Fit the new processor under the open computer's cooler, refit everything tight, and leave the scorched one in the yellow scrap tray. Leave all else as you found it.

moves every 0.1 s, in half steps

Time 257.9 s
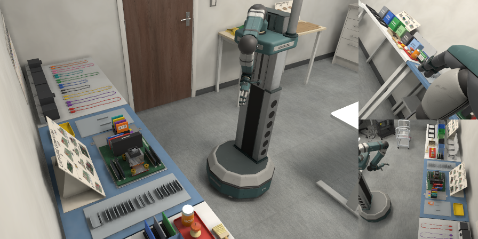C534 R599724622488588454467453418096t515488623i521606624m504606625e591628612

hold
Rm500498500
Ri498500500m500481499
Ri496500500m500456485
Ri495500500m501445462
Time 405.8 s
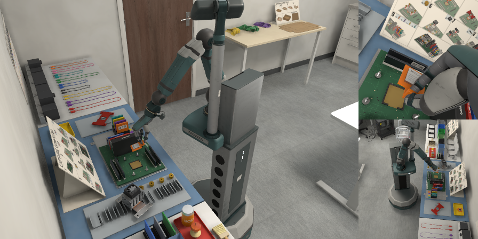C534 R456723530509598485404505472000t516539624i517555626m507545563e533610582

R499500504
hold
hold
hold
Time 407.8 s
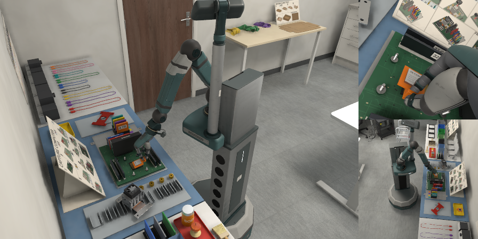C534 R456748527510598485405505471000t516539624i517555626m507545563e515619570

hold
hold
R499502504499506497500
R497506507496512494500
R494508511496514494500
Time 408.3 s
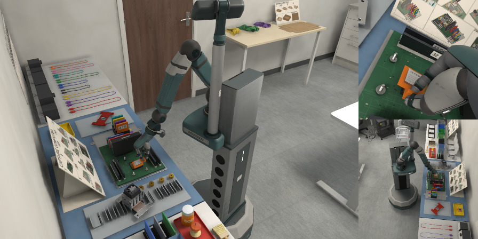C534 R456748528511598483404507474000t516539624i517555626m507545563e515619570

R494508511496512494500
R495512507497508497500
R499514504
R495512507500502500500
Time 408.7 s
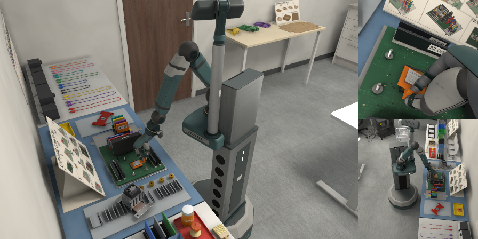C534 R455751529513597480402509480000t516539624i517555626m507545563e512620569

R493508512500504500500
R492504514
R492504514499504502500
R493506508500498504500
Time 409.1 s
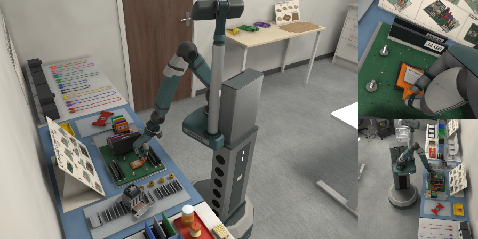C534 R454752531512597480402509482000t515538624i517555626m507545563e511621570

R494508500502494505500
R498508495504490506500
R500506496502492505500
R499504502
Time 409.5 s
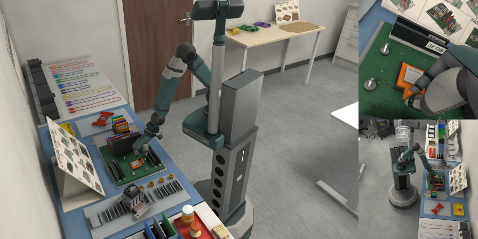C534 R452753531510598482403505478000t515538624i517554626m507545563e509622569

R498502506
R498502506502500501500
R499504502502498501500
R501504498502496501500
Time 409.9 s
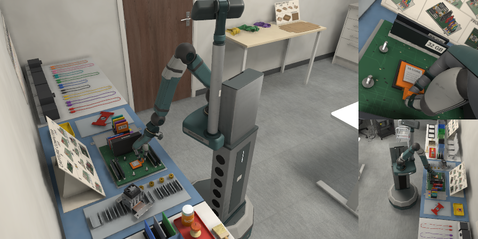C534 R452754532509598483403505477000t514538625i517554626m507545563e509623569

R503502497503494503500
hold
R502500501502498501500t502508498
R500500500
